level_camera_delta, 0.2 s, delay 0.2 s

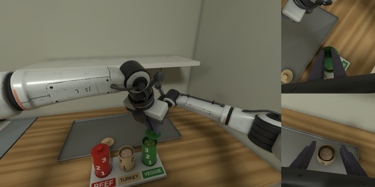R 59 394 642, -30 64 71, 92 0 39, 69. L 50 311 361, 25 90 36, 82 0 -58, 18. Base. Camera 467, 0 41 91, 100 0 0

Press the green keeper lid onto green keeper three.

R499500499500500500500 L496503495500500500496
